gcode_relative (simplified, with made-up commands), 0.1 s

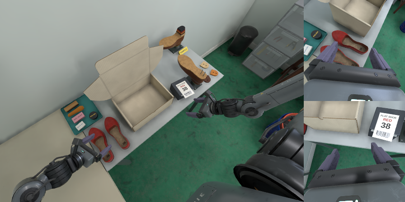R 290 -405 952, 62 23 -75, 31 -95 -4, 94. L 439 95 989, 24 -66 -71, -94 -35 0, 94. Base. Head -39 65. Camera 207 -38 1666, 33 -27 -91, -63 -78 0

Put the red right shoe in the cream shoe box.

T2 G91 G1 X1.1 Y-14.5 Z-16.5 A0.5 B0.1 C5.2 S87.0
